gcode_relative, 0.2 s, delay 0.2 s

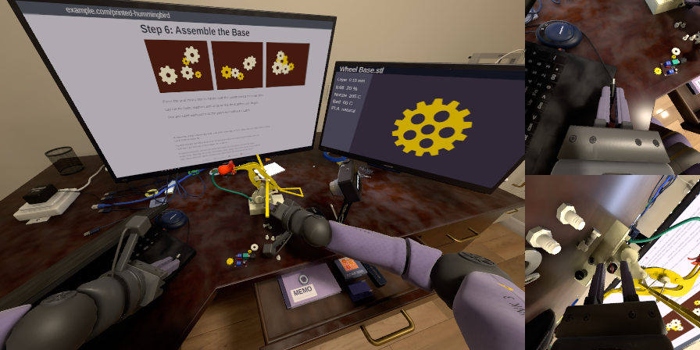R 516 -147 43, 88 29 -38, 8 69 72, 22. L 393 113 63, 67 -36 -64, -53 -85 -8, 7. Head -15 34. Camera 154 -23 423, 80 -21 -56, -26 -97 0

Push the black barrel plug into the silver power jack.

T2 G91 G1 X0.3 Y0.2 Z0.3 A0.0 B0.0 C0.0 S0.0
